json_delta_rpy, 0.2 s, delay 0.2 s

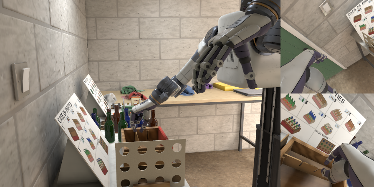R 467 -111 117, 12 0 -99, 98 -14 12, 4, tips 15 34 124, 16 60 125, 6 45 72, -10 40 64, -22 39 59. L 349 430 390, 0 0 -100, -100 0 0, 96, tips 15 12 123, 21 -106 124, 4 -106 125, -13 -107 122, -28 -104 102. Base. Camera 580 895 467, -12 -97 -19, -99 13 -2

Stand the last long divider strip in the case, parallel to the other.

{"right": {"position": {"x": 0.8, "y": 31.2, "z": -0.8}, "rotation": {"roll": 1.3, "pitch": -0.9, "yaw": 11.1}, "grip": 0.03, "middle": {"middle_x": 0.0, "middle_y": -1.1, "middle_z": 0.7}}}
